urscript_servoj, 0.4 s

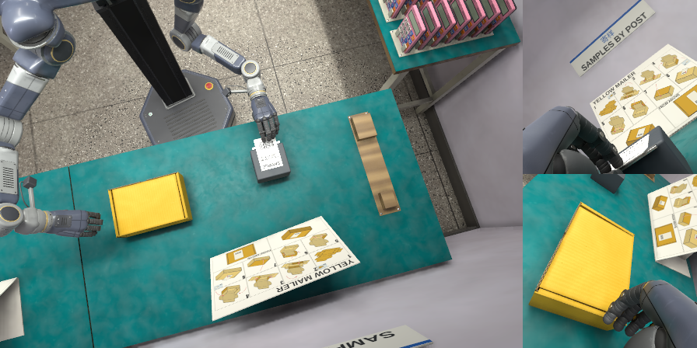R joints 63 72 -63 65 89 -93 -64, 508 -403 927, -6 -12 -99, 46 88 -14, 46, tips 16 16 125, 21 77 125, 4 77 125, -12 78 122, -27 80 110. L joints 51 -12 -25 103 81 -39 -86, 514 227 865, 77 -16 -61, -60 13 -79, 0, tips 15 -39 124, 21 -53 125, 3 -54 125, -12 -51 122, -28 -50 110. Torso joints 540. Base. Camera 813 63 1937, -17 9 -98, 46 89 0
servoj([1.0988, 1.2633, -1.1011, 1.1356, 1.5469, -1.6279, -1.1212]) # right
rq_move(133) # right
set_thumb([0.016, 0.016, 0.125]) # right
set_index([0.021, 0.077, 0.125]) # right
set_middle([0.004, 0.077, 0.125]) # right
set_ring([-0.012, 0.078, 0.122]) # right
set_little([-0.027, 0.080, 0.110]) # right
servoj([0.8945, -0.2114, -0.4316, 1.8018, 1.4174, -0.6856, -1.4992]) # left
rq_move(255) # left
set_thumb([0.015, -0.039, 0.124]) # left
set_index([0.021, -0.053, 0.125]) # left
set_middle([0.003, -0.054, 0.125]) # left
set_ring([-0.012, -0.051, 0.122]) # left
set_little([-0.028, -0.050, 0.110]) # left
set_torso([0.540])
set_base([0.000, 0.000, 0.0000])

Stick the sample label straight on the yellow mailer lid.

servoj([1.1020, 1.2621, -1.1003, 1.1346, 1.5470, -1.6313, -1.1238]) # right
set_thumb([0.015, 0.016, 0.125]) # right
servoj([0.8844, -0.2185, -0.3991, 1.9881, 1.2131, -0.7538, -1.2314]) # left
set_thumb([0.016, -0.051, 0.119]) # left
set_index([0.020, -0.045, 0.122]) # left
set_middle([0.004, -0.050, 0.123]) # left
set_ring([-0.013, -0.049, 0.121]) # left
